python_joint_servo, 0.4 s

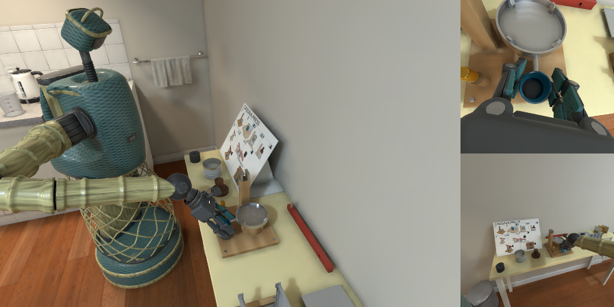R joints 109 54 60 111 68 40 44, 829 -211 61, 58 28 -77, 43 -90 0, 51. Torso joints 539. Camera 1162 -769 767, -41 74 -53, 89 45 -4
arm.servo_j([1.908, 0.935, 1.044, 1.933, 1.187, 0.691, 0.774])
arm.gripper.move(0.051)
torso.move(0.539)

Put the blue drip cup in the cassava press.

arm.servo_j([1.890, 0.916, 1.043, 1.919, 1.162, 0.680, 0.799])
arm.gripper.move(0.047)
